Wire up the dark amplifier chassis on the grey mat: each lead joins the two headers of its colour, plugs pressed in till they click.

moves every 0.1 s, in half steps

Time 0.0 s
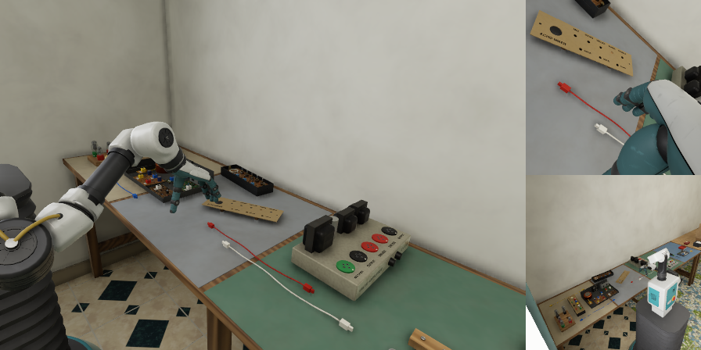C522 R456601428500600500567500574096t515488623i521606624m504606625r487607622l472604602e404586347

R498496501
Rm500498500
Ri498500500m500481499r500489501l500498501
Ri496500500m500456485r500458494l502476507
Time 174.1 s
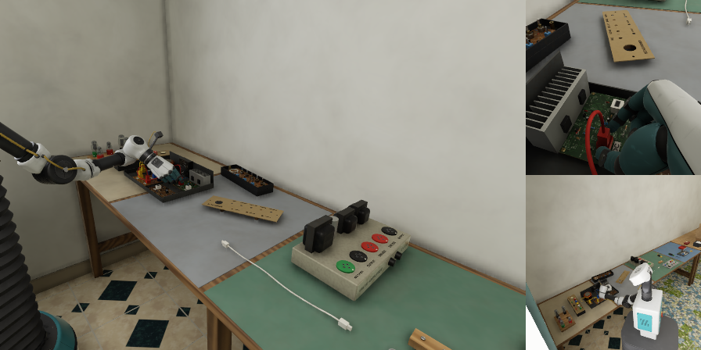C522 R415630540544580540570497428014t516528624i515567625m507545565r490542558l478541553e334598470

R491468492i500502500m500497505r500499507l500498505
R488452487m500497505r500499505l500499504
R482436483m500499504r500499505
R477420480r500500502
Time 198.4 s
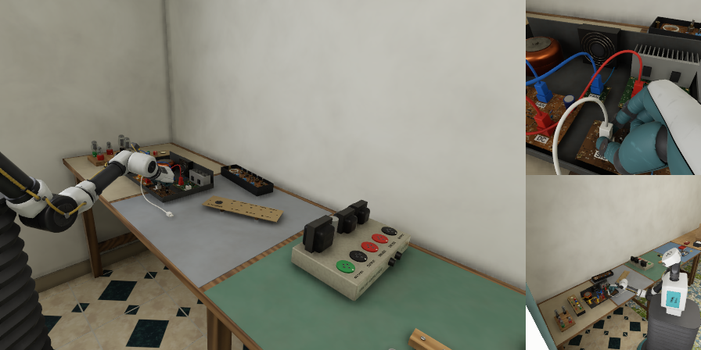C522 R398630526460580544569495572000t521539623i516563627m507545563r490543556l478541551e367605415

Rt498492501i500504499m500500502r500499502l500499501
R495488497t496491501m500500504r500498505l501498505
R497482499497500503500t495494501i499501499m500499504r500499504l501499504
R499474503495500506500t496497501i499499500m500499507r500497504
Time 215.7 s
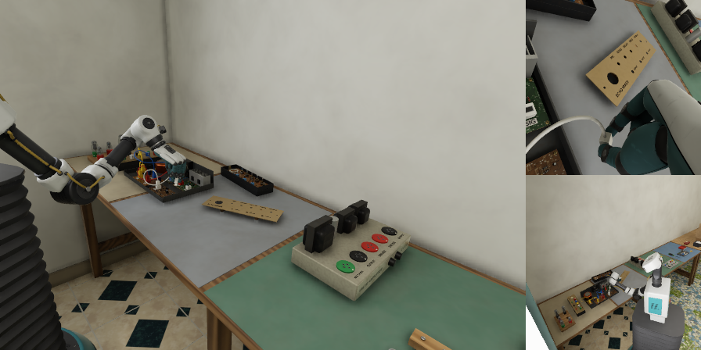C522 R423616508501600503599500483002t515534624i516558626m507545565r490542557l479541552e365602446

R495480531536540488500
R495482531536540487500
R494482533535540485500
R495482531532538483500
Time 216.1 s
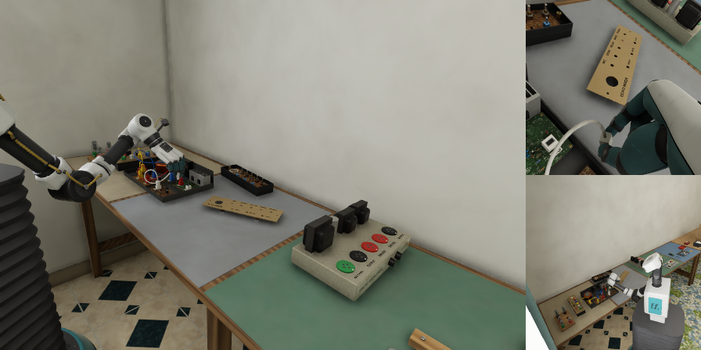C522 R423613515513596525590500457002t515534624i516558626m507545565r490542557l479541552e361601450

R494482533531538480500
R494484533531540478500
R492488534528538476500
R494514527523532480500
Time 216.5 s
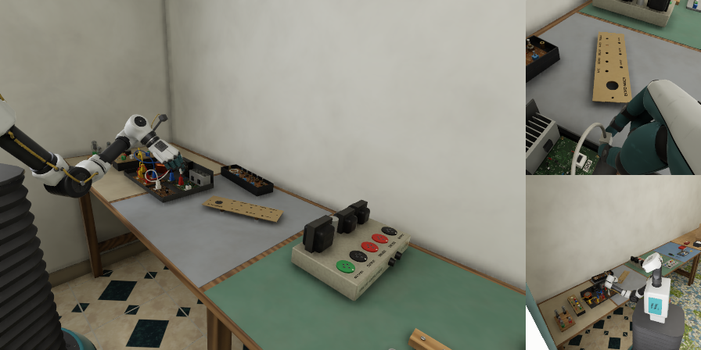C522 R423610523534586538576499435002t515534624i516558626m507545565r490542557l479541552e355600455

R495542518516522484500
R497558509508512493500
R498552501503504497500
R497530499
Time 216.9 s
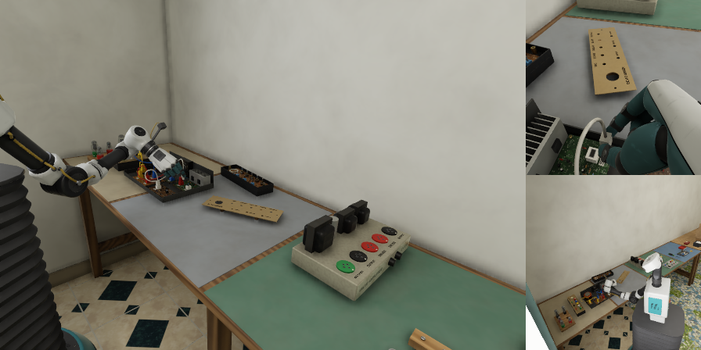C522 R423619525544581540568499427002t515534624i516558626m507545565r490542557l479541552e352600455

hold
hold
hold
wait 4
R506500505
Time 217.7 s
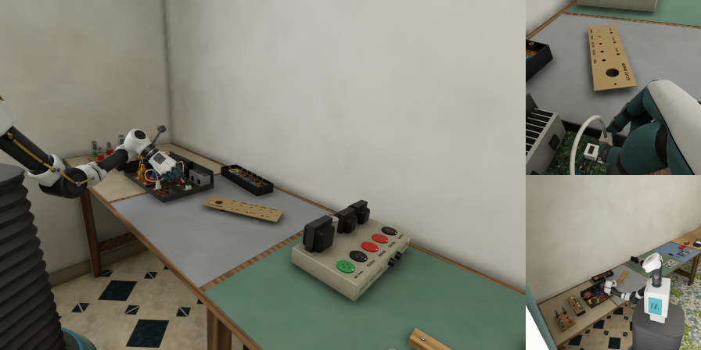C522 R423621525544581540568499427002t515534624i516558626m507545565r490542557l479541552e352601454

R512506513497500499500
R519512519496498499500
R521516521
R514516512497498499500
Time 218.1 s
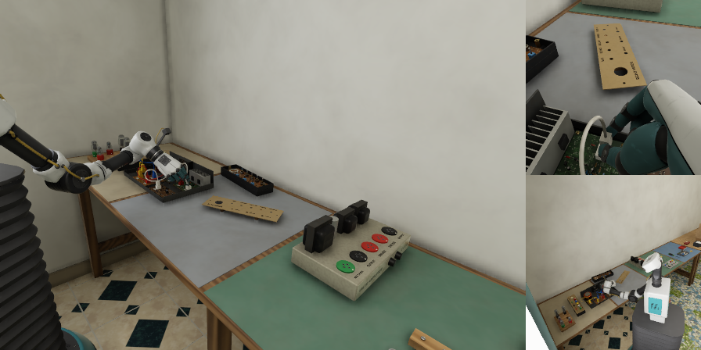C522 R427625529544581539569497428002t515534624i516558626m507545565r490542557l479541552e354598457

R504512505
R497508499
R497504499
R497504499
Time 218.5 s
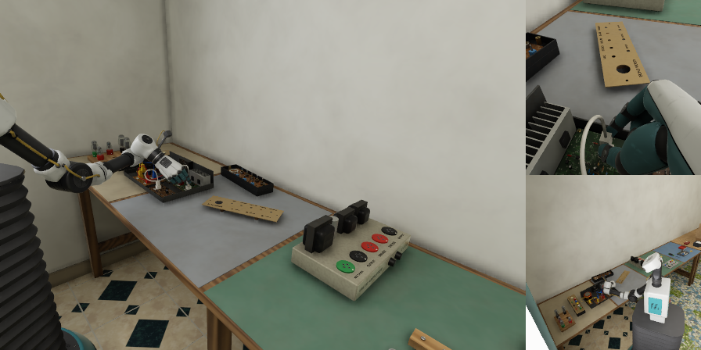C522 R427627529544581538569497428002t515534624i516558626m507545565r490542557l479541552e355598458

R498504501
R498504501498498501500
R498504501495498504500i502490497
R500506500491496505500t501511497i502488496
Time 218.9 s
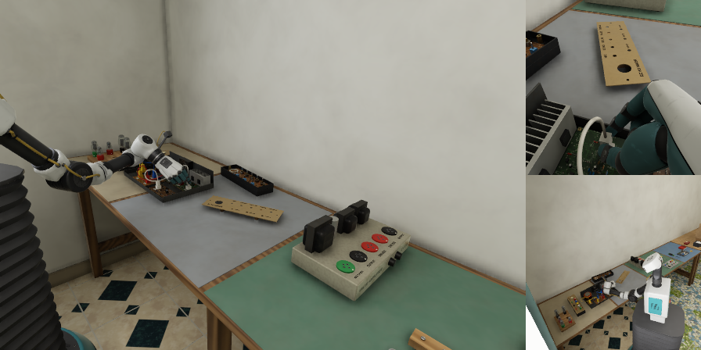C522 R427627530543582537570496429002t515534624i516557626m507545565r490542557l479541552e355597458

R500508500489496506500t501512497i502487496m500500499r500500499
R500508500495498504500t502514496i502486495m500500498r500501499l500500499
R497508499502500499500t502516495i502486495
R497508497504502499500t502518494i503485494
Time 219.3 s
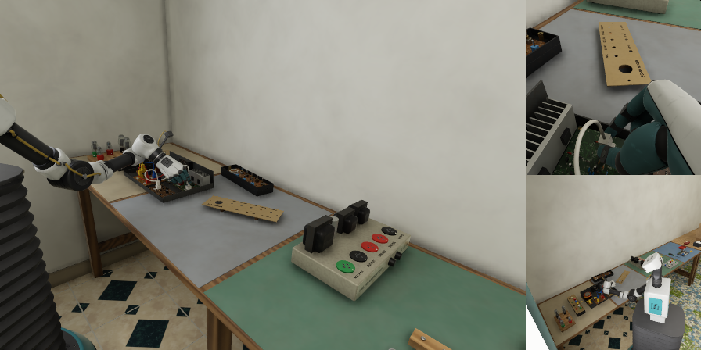C522 R428627530542583537571495429002t515533625i516556626m507545563r490543557l478541551e356596459

Rr500500499
hold
hold
R497500499504502499500
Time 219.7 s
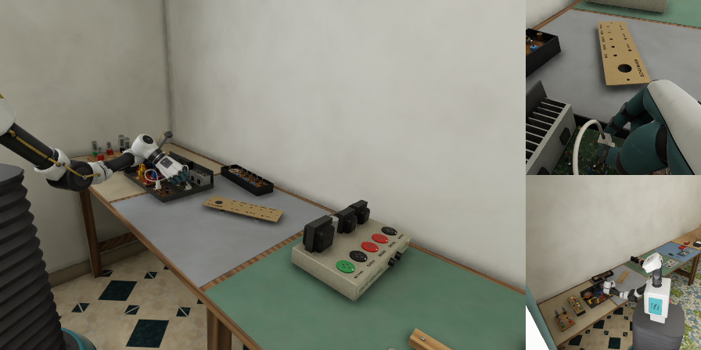C522 R427627530542583537570496429002t516533625i518555626m507545563r490543556l478541551e355597458

R497496497508502498500
R497490497
R497486499
R496486499t503515495i501487495l500501500
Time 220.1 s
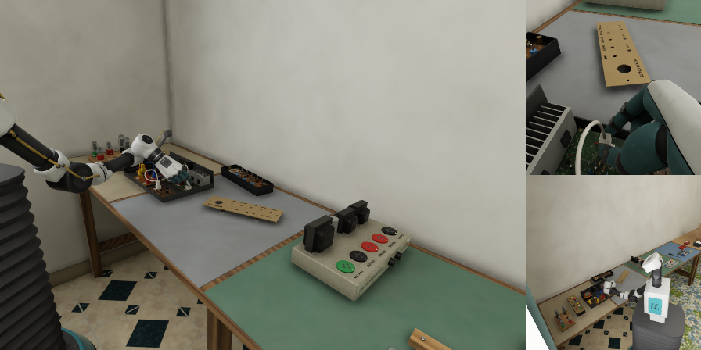C522 R428626530543581539570497428002t515534625i518556626m507545563r490543556l478541551e355598457

Rt503510497i500491497
R496498499t503509498i500493498
R497504499m500500501r500500501l501499501
R497506499
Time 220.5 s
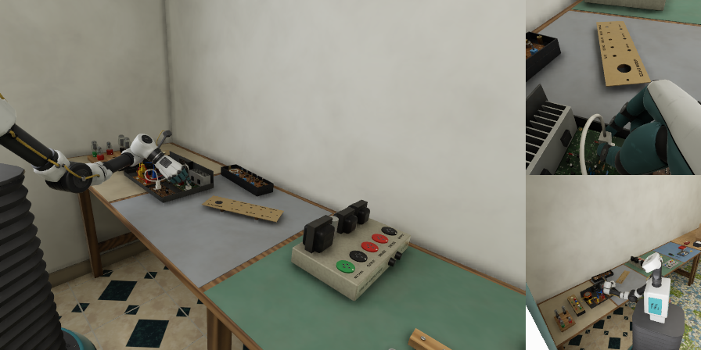C522 R427627530543581539570497428002t516534625i516558626m507545563r490543556l478542551e355598458

R497504499t501508498i501490497m500500502
R497502499497500499500
R498504501496498501500
R501504502490496503500t500509497r500499501l500500501
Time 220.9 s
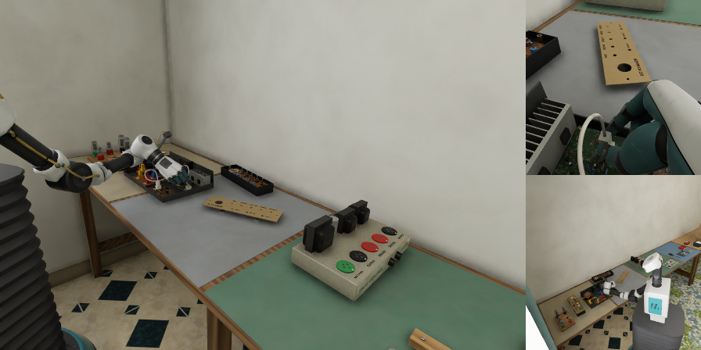C522 R427628530543582538570496429002t516534625i516558626m507545565r490543557l478541552e355598458

R501504502489496506500t500511497i501488496m500500499r500499500
R498504501495498504500t501512496i502487495r500500499l500501500
R497504497502502499500t500513496i502485495m500500498l500501499
R497504497504502499500t501515495i503484494
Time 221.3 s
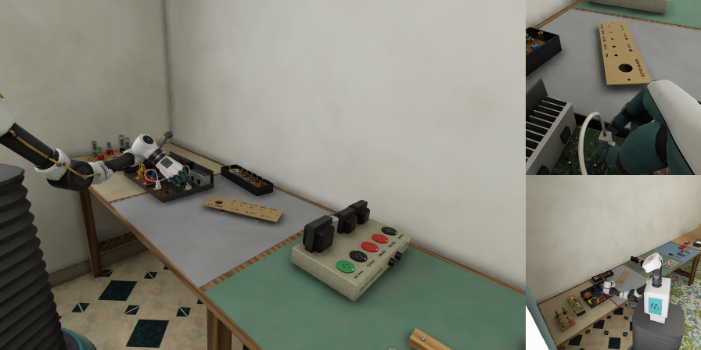C522 R427628530542583536571495429002t516535625i516557626m507545564r490542557l478542552e355597459

Rt501516495i503483494r500501499
R497504499t500516495
hold
hold
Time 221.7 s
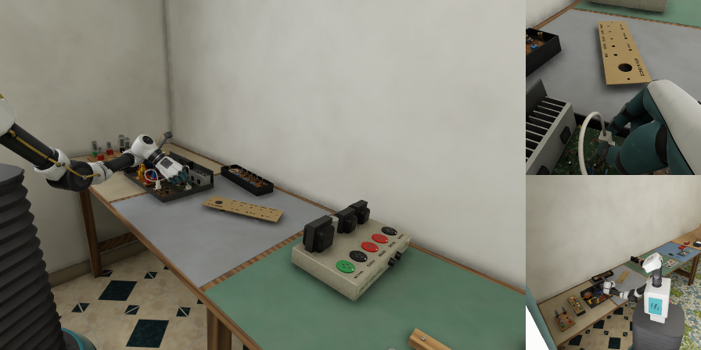C522 R427628530542583537570495429001t516535625i516557626m507545563r490543556l478542551e355597458

R497504499501500497500t502525490i505473488m500500501r500499501
R495504497503500497500t504537480i508462477
R495504497503500495500t504540478i509459475
R495504497505500494500i509459474m500500499r500501499
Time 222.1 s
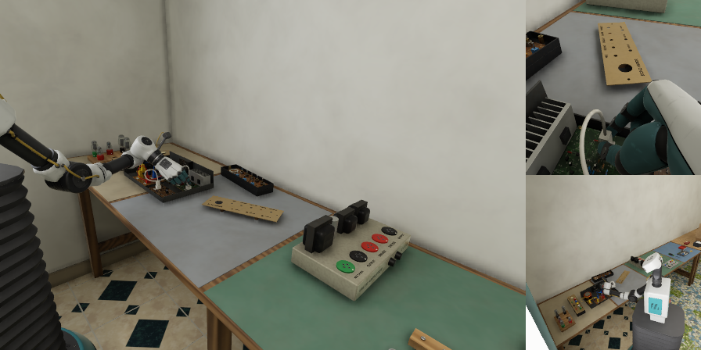C522 R427628530545581538570495429000t517536624i516557626m507545564r490542557l478542551e354598458

R495506497505500494500
R495510497
R496514499502498499500
R496516499
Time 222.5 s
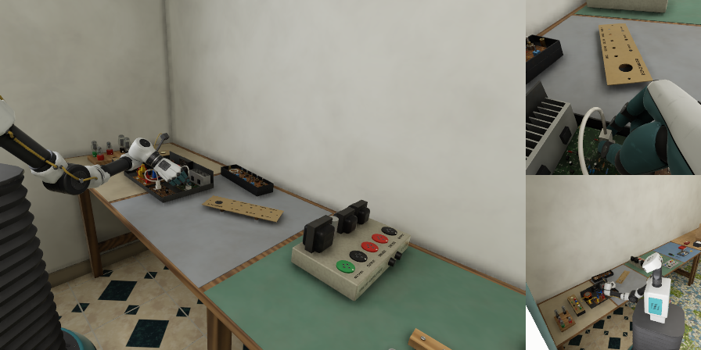C522 R427629530547579540570495429000t517537624i516558626m507545563r490543556l478542551e354599456

R497516499500498500500
R497520499t503537480
R498522501
R496524501
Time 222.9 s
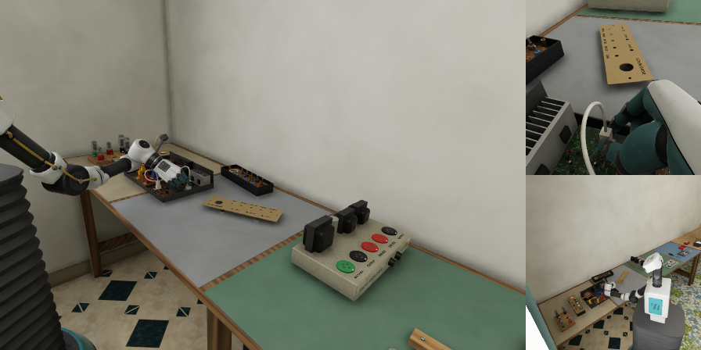C522 R427629530547578541571494430000t518539623i516559627m507545563r490543556l478542551e354599456

R496526501499498503500t501535481i509456473
R497528499t502536479i509456473
R498530501
R498530501497498503500
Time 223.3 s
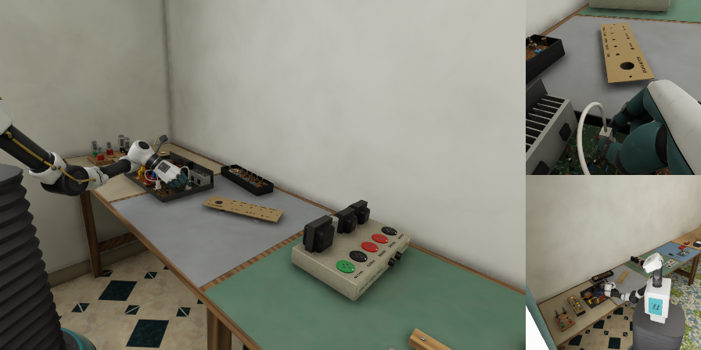C522 R427630530548577542571494430000t518539623i516560627m507545563r490543556l478542551e353599456

hold
hold
hold
R499518498t501519492i504475490
R499508496t500499500i500499500
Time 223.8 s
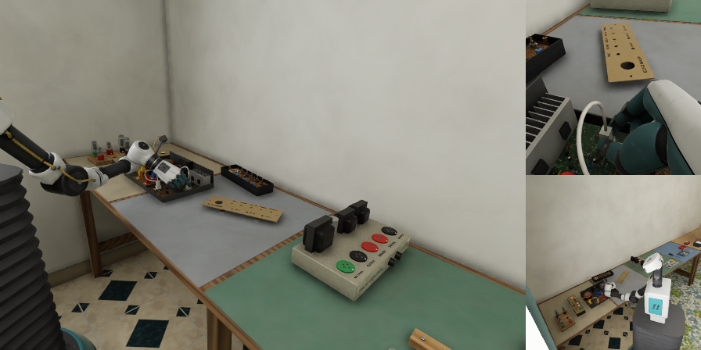C522 R426630530547578542572494431000t519539623i515560627m507545563r490543556l478542551e353600455

R497502497t500498500i500502500
R497496497t499497500i500505500
R497492497t498491500i500510499m500500502r500499502l500499501
R496490495t496485501i499511498m500497504r500500504l501497503
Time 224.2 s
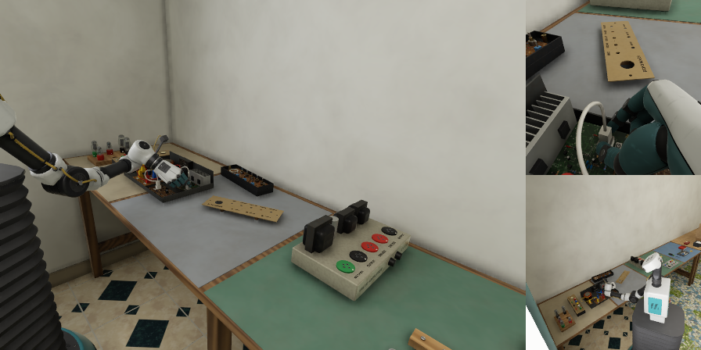C522 R426631530546579541572494431009t518532623i516567626m507545564r490543557l478541552e353600455

R491478492t497489501i500506499m500500505r500499504l500499503
R486460490t498495501i500501500m500500506l501499506
R481436485i500498500m499500506r500497504
R474416479m499500506r500498504l501499504
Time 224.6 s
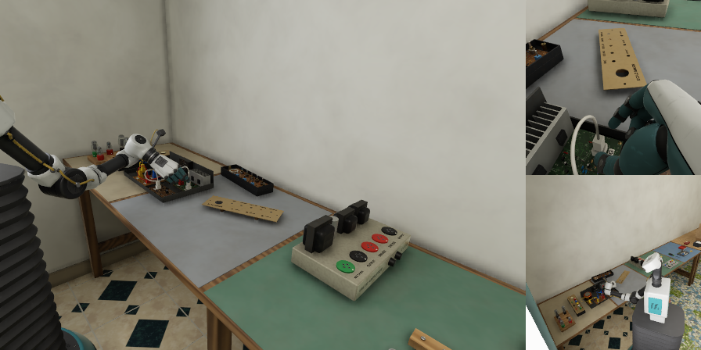C522 R424622527546579541572494431018t516524625i515570626m506543571r490541562l479540558e352601454

R469398474m500500502r500499504
R465388469m500500502
R464382467t499500500m500500501r500500502l500500501
R461382464
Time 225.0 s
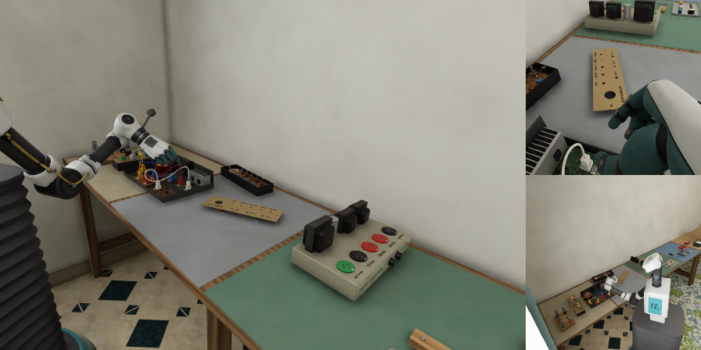C522 R418601521546579542572495431018t515524625i515570625m506543574r490540565l479539560e348601454

R459386465
R457386465
R461394468
R465402469
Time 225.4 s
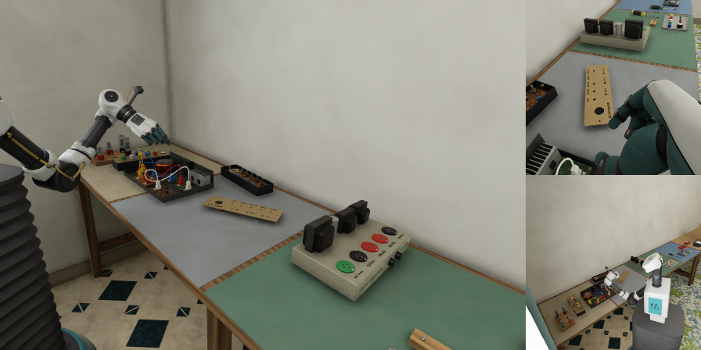C522 R410580515546579541572495431018t515524625i515570625m506543574r490540566l479539560e344598459

R471420474
R477440480
R486466490
hold
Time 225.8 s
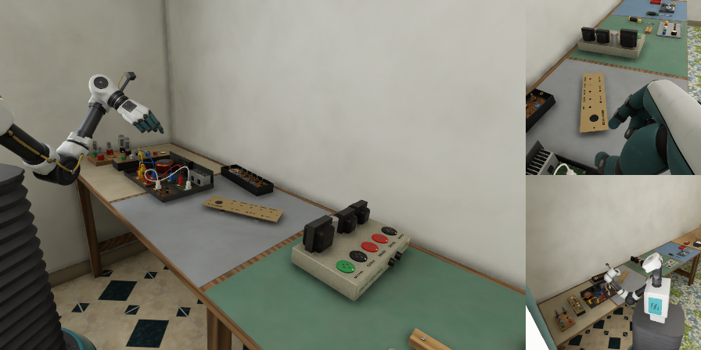C522 R407570512546579541572494431018t515524625i515570625m506543574r490540566l479539560e342594464

hold
hold
hold
hold
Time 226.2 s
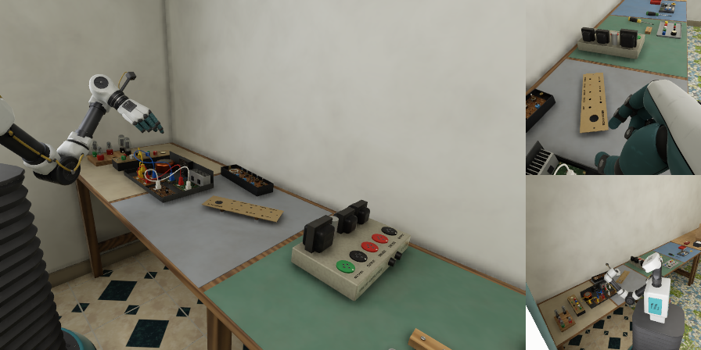C522 R407570512546579541572494431018t515524625i515570625m506543574r490540566l479539560e342594464

hold
hold
hold
hold
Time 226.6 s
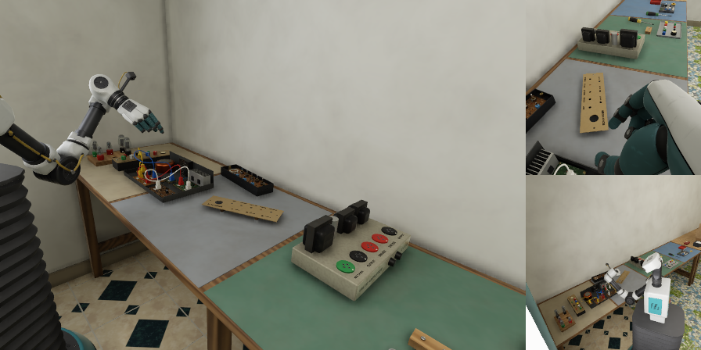C522 R407570512546579541572494431018t515524625i515570625m506543574r490540566l479539560e342594464

done
